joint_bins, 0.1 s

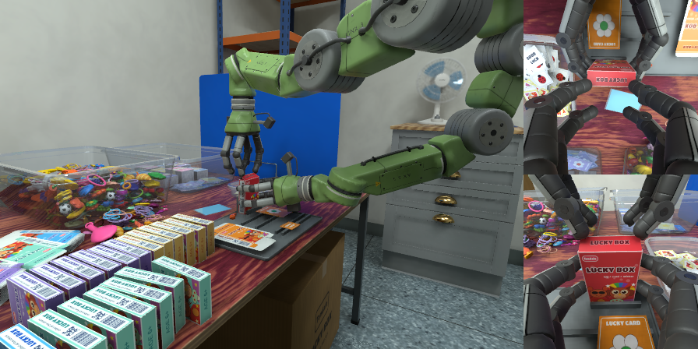R joints -35 -24 30 68 76 40 2, 545 -44 57, 98 0 -20, 0 -100 0, 59, tips 18 -37 146, 18 38 146, -18 38 147, -18 -37 146. L joints -26 26 36 39 44 -125 -20, 572 -45 116, 1 0 -100, 1 100 0, 42, tips 18 28 147, 18 -30 147, -18 -24 146, -18 24 146. Torso joints 659. Base. Camera 98 622 269, 52 -83 -20, -85 -53 1

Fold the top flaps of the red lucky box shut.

128 128 128 128 128 128 128 89 128 128 128 128 128 128 128 128 128 128 128 128 128 128 128 128 128 128 128 55 128 119 122 128 140 118 128 140 119 128 116 119 128 128 128 128
